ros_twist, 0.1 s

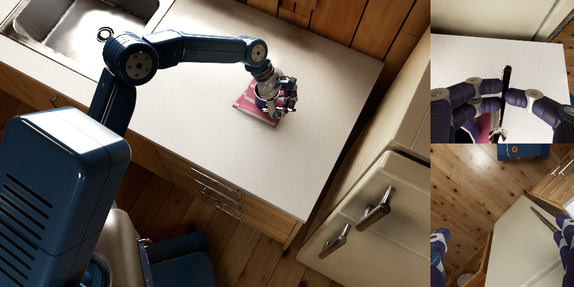R 546 -225 330, 0 0 -100, 0 100 0, 126, tips 0 -75 146, 12 74 147, -12 74 147. L 646 345 181, 37 -43 -82, -71 -70 5, 2, tips 0 12 129, 12 -7 130, -12 -7 131. Camera 368 -143 1316, 4 37 -93, 96 -26 -6

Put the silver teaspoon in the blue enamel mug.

right_twist: {linear: {x: 0.000, y: 0.000, z: 0.000}, angular: {x: 0.00, y: 0.00, z: 0.00}}
right_gripper: {position: 0.126}
right_thumb: {thumb_x: 0.000, thumb_y: 0.000, thumb_z: 0.000}
right_index: {index_x: 0.000, index_y: 0.000, index_z: 0.000}
right_middle: {middle_x: 0.000, middle_y: 0.000, middle_z: 0.000}
left_twist: {linear: {x: 0.060, y: 0.134, z: 0.012}, angular: {x: -0.31, y: -0.28, z: -0.03}}
left_gripper: {position: 0.000}
left_thumb: {thumb_x: 0.000, thumb_y: 0.000, thumb_z: 0.000}
left_index: {index_x: 0.000, index_y: 0.000, index_z: 0.000}
left_middle: {middle_x: 0.000, middle_y: 0.000, middle_z: 0.000}
